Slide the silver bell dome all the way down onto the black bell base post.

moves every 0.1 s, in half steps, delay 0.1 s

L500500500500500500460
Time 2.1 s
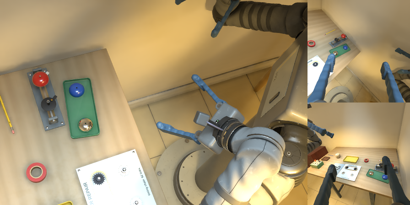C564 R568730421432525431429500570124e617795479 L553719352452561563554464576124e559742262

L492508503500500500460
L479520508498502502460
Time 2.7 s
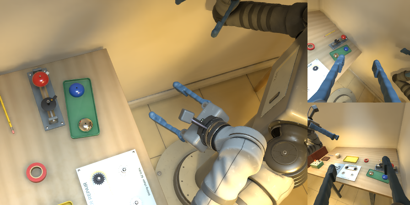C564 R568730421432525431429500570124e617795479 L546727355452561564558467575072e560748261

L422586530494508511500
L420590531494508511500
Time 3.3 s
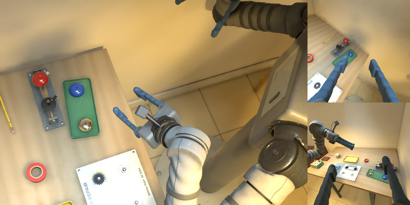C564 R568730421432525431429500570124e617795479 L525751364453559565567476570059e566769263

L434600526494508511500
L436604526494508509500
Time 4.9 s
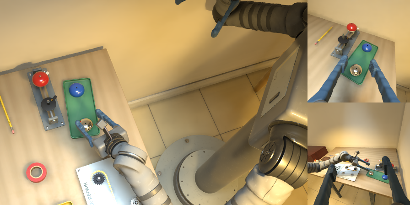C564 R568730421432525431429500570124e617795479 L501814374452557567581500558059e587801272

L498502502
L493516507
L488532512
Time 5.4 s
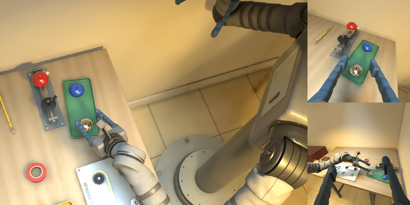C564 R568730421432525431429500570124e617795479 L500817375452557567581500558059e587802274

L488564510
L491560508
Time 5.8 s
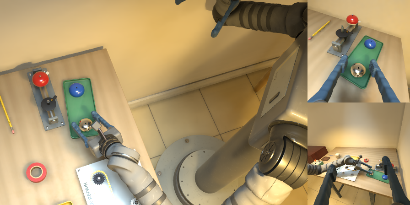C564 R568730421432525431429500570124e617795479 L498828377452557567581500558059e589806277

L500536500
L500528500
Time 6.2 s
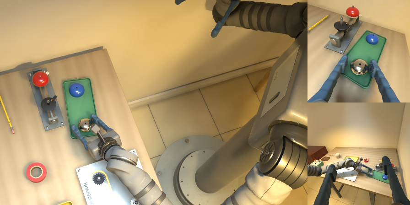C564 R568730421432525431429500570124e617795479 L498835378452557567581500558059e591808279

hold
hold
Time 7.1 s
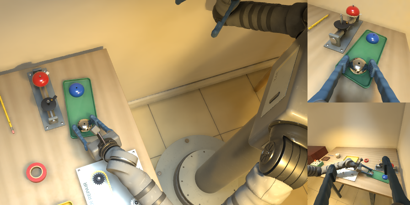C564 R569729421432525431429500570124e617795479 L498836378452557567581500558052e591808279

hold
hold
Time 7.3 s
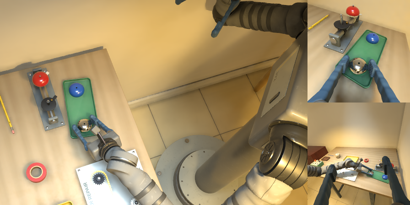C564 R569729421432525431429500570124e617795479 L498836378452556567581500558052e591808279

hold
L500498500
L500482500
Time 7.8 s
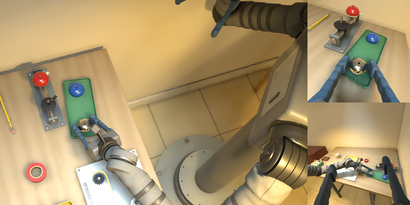C564 R568730421432525431429500570124e617795479 L498834378452558567581500558052e590808279

L492418503
L483408507
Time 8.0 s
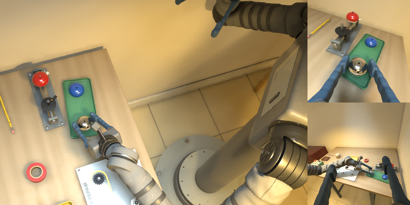C564 R568730421432525431429500570124e617795479 L497828378452558566581500558052e589806278

L466408514500502500500
L449414521
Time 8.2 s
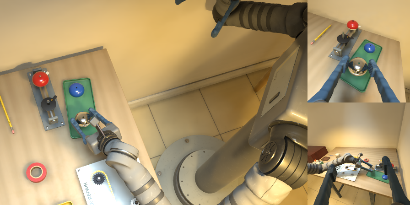C564 R568730421432525431429500570124e617795479 L496819378452558566581500558052e585804278

L430432527
L419450533
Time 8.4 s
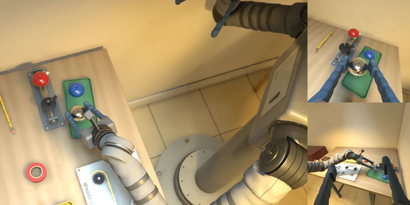C564 R568730421432525431429500570124e617795479 L490811381453558567582500558052e579801280

L413474534
L417492533
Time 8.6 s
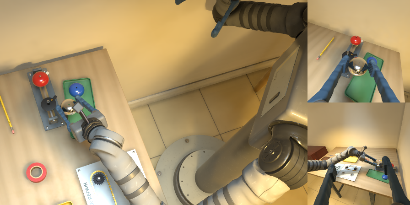C564 R568730420432525431429500570124e617795479 L483807384453558567582500557052e572798284

L426510530e462496562
L438526525
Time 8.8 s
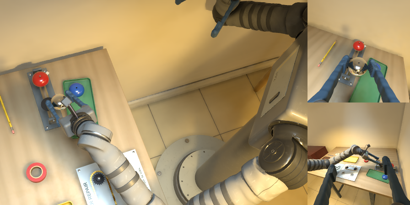C564 R568730420432525431429500570124e617795479 L475807387454558567582500557052e566796289

L457540518
L474548511
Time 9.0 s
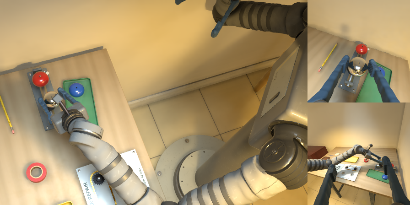C564 R568730421432525431429500570124e617795479 L470810389454558567582500557052e563796295

L489544504
L496538501
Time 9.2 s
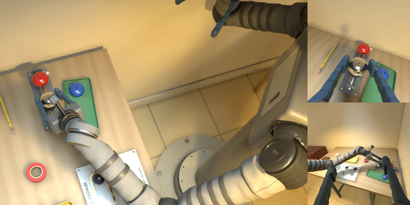C564 R568730421432525431429500570124e617795479 L468814390453558567582500557052e563797298

L500530498
L500522500
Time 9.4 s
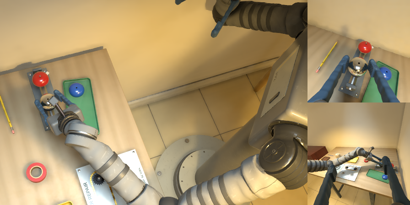C564 R568730421432525431429500570124e617795479 L467816390453558567582500557052e564798298

hold
hold
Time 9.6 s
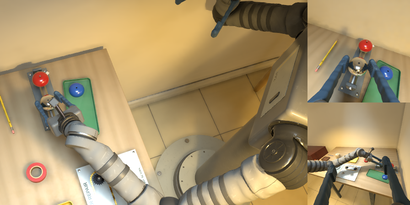C564 R568730421432525431429500570124e617795479 L467819390453557567582500558052e564799299

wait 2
L498500500
L498502500
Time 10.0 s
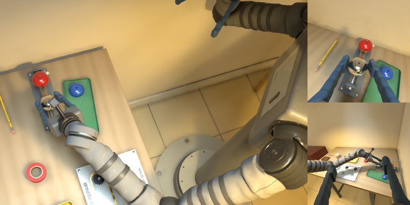C564 R568730421432525431429500570124e617795479 L467819390453558567582500558052e565799299

L500504500
L500506500
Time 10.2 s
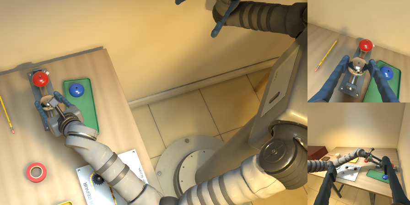C564 R568730421432525431429500570124e617795479 L467819390453558567582500558052e564799299

L500508500
L500510500
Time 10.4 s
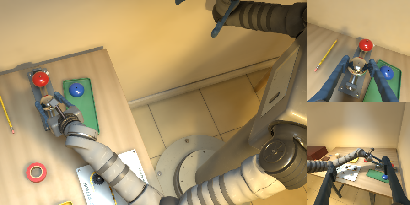C564 R568730421432525431429500570124e617795479 L467820390453557567582500558052e565799299

L500512500
hold
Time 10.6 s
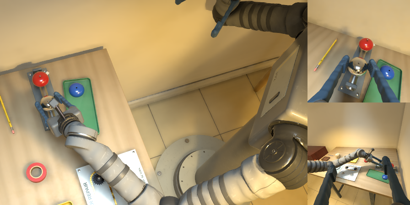C564 R568730421432525431429500570124e617795479 L467821390453558567582500558052e565799299

hold
hold
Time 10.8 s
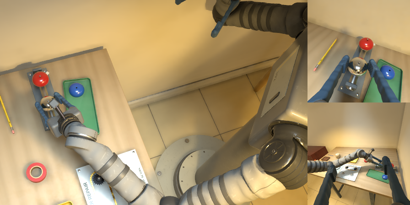C564 R568730421432525431429500570124e617795479 L467821390453557567582500558052e565800299

L500502500500500500520
hold
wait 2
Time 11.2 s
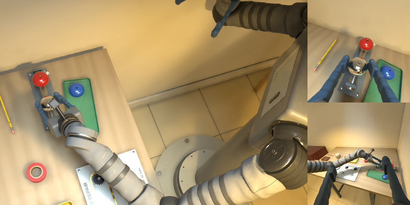C564 R568730421432525431429500570124e617795479 L467821390453557567582500558052e565800299

L500500500
hold
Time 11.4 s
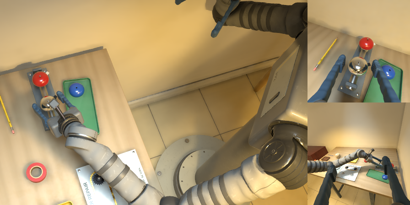C564 R568730421432525431429500570124e617795479 L467822390453557567582500558072e565800299

L502488498500500500515
L506470491
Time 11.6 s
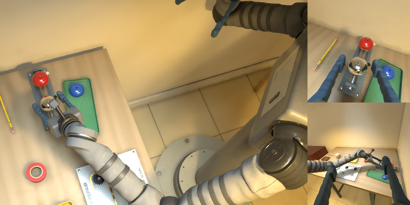C564 R568730421432525431429500570124e617795479 L467822390453557567582500558077e565800299

L513448481
L521430470
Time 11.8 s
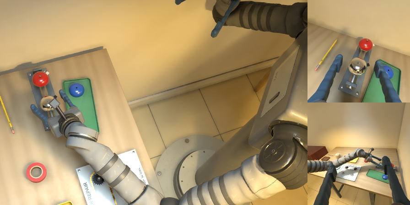C564 R568730421432525431429500570124e617795479 L468819389453557567582500558087e565799298

L528424462
L531424458e505478450
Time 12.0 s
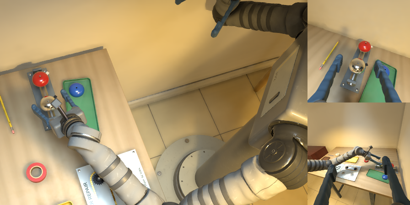C564 R568730421432525431429500570124e617795479 L470812386452557567582500558087e565797295

L529436458
L526448463
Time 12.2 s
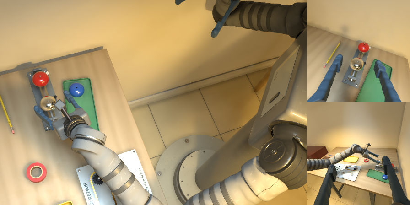C564 R568730421432525431429500570124e617795479 L473805382452557567581500558087e565795290

L518466474
L510482486
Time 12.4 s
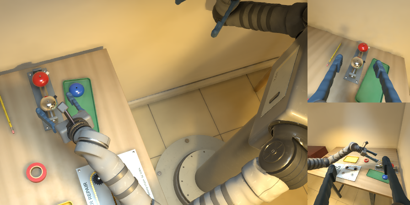C564 R568730421432525431429500570124e617795479 L475801379452557567582500558087e566793286

hold
hold
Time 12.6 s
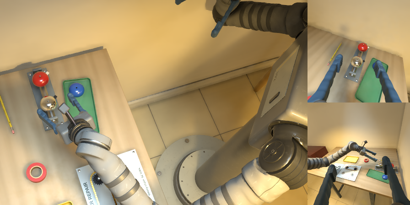C564 R568730421432525431429500570124e617795479 L476799378453557567582500558087e566792284

L500500500
hold
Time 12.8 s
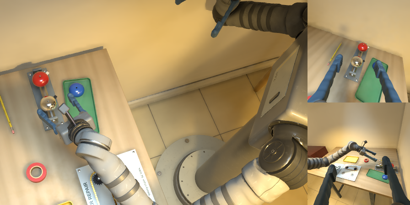C564 R568730421432525431429500570124e617795479 L476799378453557567582500558087e566792284

hold
hold
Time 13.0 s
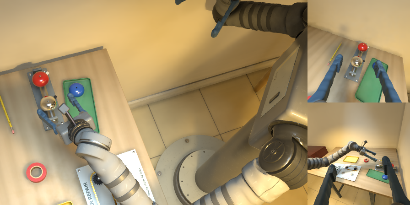C564 R568730421432525431429500570124e617795479 L476799378453557567582500558087e566792284

hold
hold
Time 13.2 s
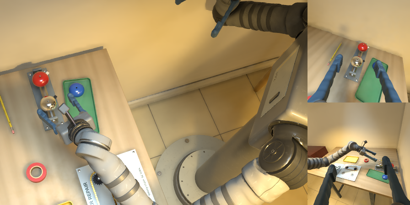C564 R568730421432525431429500570124e617795479 L476799378453557567582500558087e566792284

hold
hold
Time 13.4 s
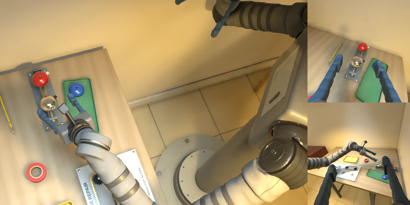C564 R568730421432525431429500570124e617795479 L476799378453557567582500558087e566792284

done
